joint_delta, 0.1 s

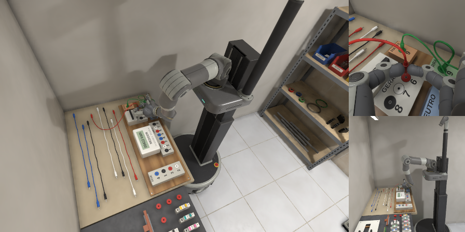R joints -27 71 -18 132 78 -62 137, 461 -198 951, 44 -78 -46, -87 -49 1, 4, tips 0 -16 159, 30 112 168, 0 11 161, -30 124 157. Torso joints 964. Base. Camera 700 675 1952, -34 -55 -76, -91 41 11

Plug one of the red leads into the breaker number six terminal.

R499502501500502500501496t500510494i500505496m500486491r500501499 B500500500
